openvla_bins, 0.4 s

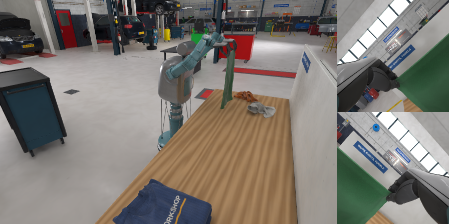R 481 -463 1527, 49 86 16, 74 -31 -60, 0, tips 13 38 125, 22 49 125, 4 49 126. L 607 -572 1737, 49 86 16, -74 31 60, 0, tips 15 -40 125, 22 -52 126, 5 -48 124. Base. Camera 1623, -3 -89 -45

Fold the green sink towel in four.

128 128 128 128 128 128 0 128 128 128 128 128 128 128 128 128 128 128 128 128 128 128 0 128 128 128 128 128 128 128 128 128 121 62 128
